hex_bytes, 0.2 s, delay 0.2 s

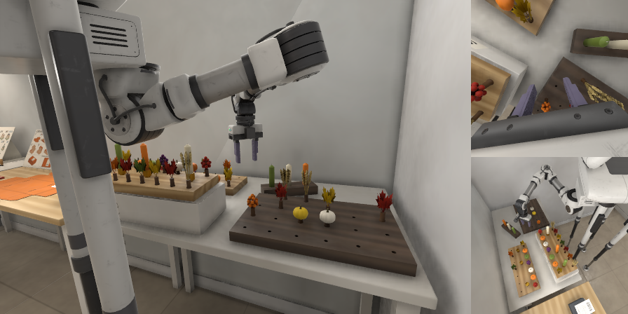R 30 200 818, 0 100 1, 93 0 38, 54. Base. Camera 382, -1 23 97, 100 5 0

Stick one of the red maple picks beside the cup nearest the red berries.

5D98F67C480080080082A800800800
